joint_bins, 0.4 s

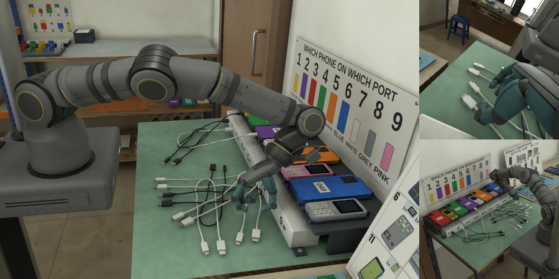R joints 26 67 27 52 136 -105 11, 475 -201 45, -4 -38 -93, -100 8 0, 16, tips 14 20 91, 14 59 91, 6 37 62. Torso joints 565. Base. Camera 298 -731 502, 14 88 -46, 99 -14 1

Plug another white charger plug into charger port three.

124 160 125 78 135 114 135 38 128 130 128 128 126 128 128 128 128 128 128 128 128
